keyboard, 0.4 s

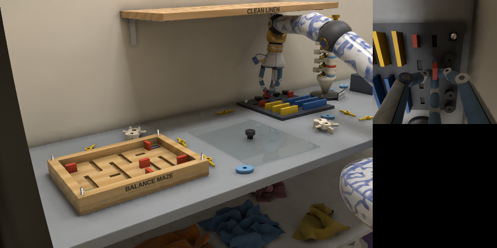R 313 377 1520, -10 99 -8, 0 8 100, 7, tips 0 -12 146, 10 7 146, -9 5 146. Base. Camera 433, -1 32 95, 100 3 0

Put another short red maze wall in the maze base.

> d5 r15 s6 k8 q3 j16 x7 thumb 0 2 -1 index -3 -2 -2 middle 3 -2 -2
